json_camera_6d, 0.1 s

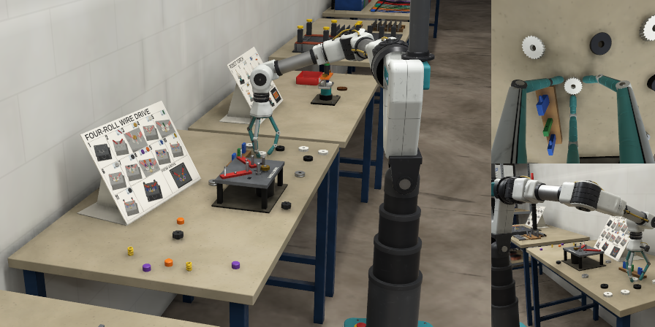R 59 -42 2729, 1 94 35, 65 27 -72, 45, tips 0 -29 199, 25 15 199, -25 14 199. Base. Camera 927, -1 -94 -35
{"arm": {"position": [0.059, -0.042, 2.729], "rotation": [0.764, -0.232, 0.602, 0.645, 0.266, -0.716], "gripper": 0.045, "thumb": [0.000, -0.029, 0.199], "index": [0.025, 0.015, 0.199], "middle": [-0.025, 0.014, 0.199]}, "base": [0.000, 0.000, 0.000]}

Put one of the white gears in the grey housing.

{"arm": {"position": [0.059, -0.042, 2.729], "rotation": [0.764, -0.232, 0.602, 0.645, 0.265, -0.717], "gripper": 0.043, "thumb": [0.000, -0.027, 0.199], "index": [0.023, 0.014, 0.199], "middle": [-0.024, 0.013, 0.199]}, "base": [0.000, 0.000, 0.000]}
